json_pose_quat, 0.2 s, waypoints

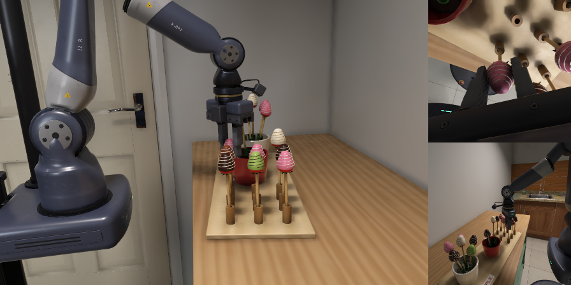R 430 -6 140, 0 1 -100, 56 -83 0, 32. Base. Camera 283 -774 371, 13 96 -26, 99 -15 -5
{"arm": {"position": [0.430, -0.006, 0.140], "rotation": [0.003, -0.956, -0.293, -0.002], "gripper": 0.032}, "base": [0.000, 0.000, 0.000]}

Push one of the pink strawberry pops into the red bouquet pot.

{"arm": {"position": [0.431, -0.006, 0.157], "rotation": [0.003, -0.956, -0.294, -0.003], "gripper": 0.030}}
